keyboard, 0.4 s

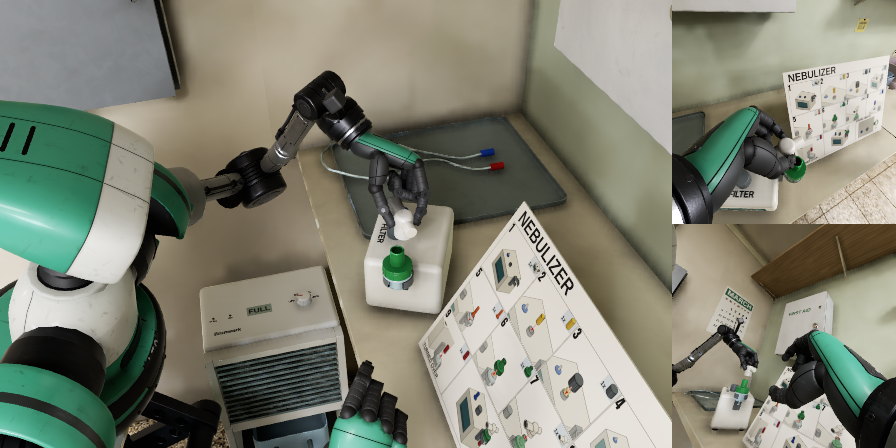R -17 645 481, 13 26 96, 32 -92 21, 29, tips 15 17 124, 15 77 125, 6 44 74, -10 40 66, -21 39 60. L 56 646 789, 5 78 -62, -100 1 -7, 12, tips 15 -29 124, 15 -66 125, 6 -45 63, -10 -43 55, -22 -42 51. Base. Camera 867, -4 64 77, 100 7 0

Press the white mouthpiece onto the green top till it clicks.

R> x1 L> x12 B 1 0 0.0
